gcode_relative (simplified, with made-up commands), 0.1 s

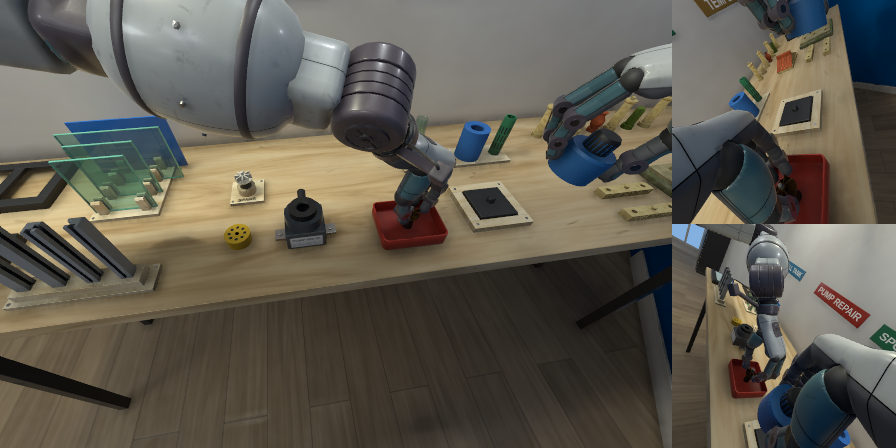R 578 -307 1046, 9 19 -98, 40 89 21, 49, tips 22 22 153, 30 93 155, 6 91 155. L 604 -112 906, 0 0 -100, -70 72 0, 28, tips 21 -33 153, 30 -81 154, 5 -81 154. Camera 246 5 1264, 65 4 -75, 7 -100 0

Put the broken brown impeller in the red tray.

T1 G91 G1 X0.0 Y0.0 Z0.0 A0.0 B0.0 C0.0 S34.1
T2 G91 G1 X-0.1 Y0.0 Z0.8 A0.0 B0.0 C0.0 S28.1
T2 M100 (thumb) -0.1 0.9 0.1
T2 M100 (index) 0.1 -1.0 0.0
